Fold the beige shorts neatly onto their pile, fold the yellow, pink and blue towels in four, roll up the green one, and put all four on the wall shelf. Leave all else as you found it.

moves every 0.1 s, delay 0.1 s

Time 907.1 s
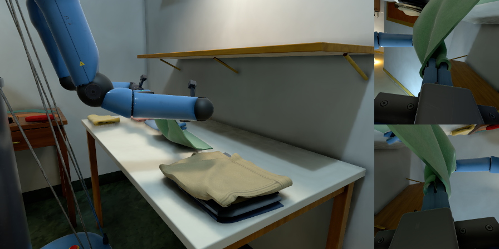C514 R486545493457516589410493457003e436518423 L462545538562517423577506563005e372518526

R501502500492503515500 L501502501489497514500
R501502500492503515500 L501502500490497514500
R501502501492503515500 L501502500490497514500
R500502501492503515500 L500501500490497513500
R500502501491503516500 L500502500490496513500
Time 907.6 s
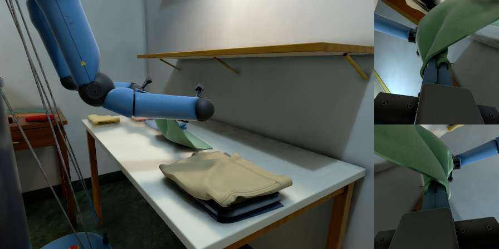C514 R487546494457518588414462466003e437518424 L462546538561518423567539563005e372518527

R501501501491503516500 L501502501490496514500
R501501500492503515500 L501502501489497514500
R501502500492503515500 L501501500489497513500
R501502501492503515500 L501501500490497513500
R501501501492503515500 L501502500490497514500
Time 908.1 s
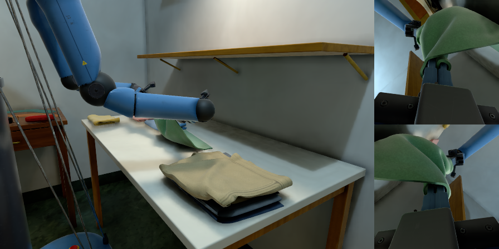C514 R487547494456519588428434478003e438518424 L463547538562519424550566556005e373518527

R500501501491503515500 L501502501490497514500
R500502501491503515500 L501501501490497513500
R501502501492503515500 L501501500489497513500
R501502500492503516500 L501502500489497514495
R501502500492503516500 L501502500490497514500
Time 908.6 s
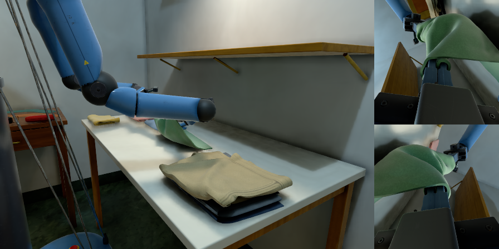C514 R488548495456520587449414494003e439517424 L463548538561520423527586543005e374517528

R501502500492503515500 L501502500490497514500
R500501501491503515500 L500502500490497514500
R500501501491503515500 L500502500490497514500
R501502501492503514500 L501501500490497512500
R501501500495502509500 L501500500494498507500
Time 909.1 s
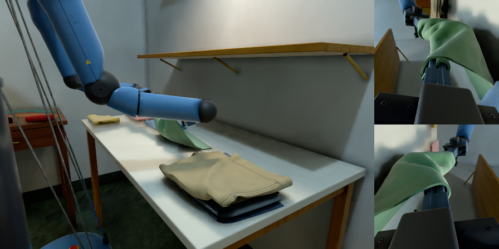C514 R488550495455520587477403511003e440517425 L464550539560522423500596527003e375517529

R500500500 L500500500498499503500
hold
hold
hold
R497503498498500499500 L497503499501500502500
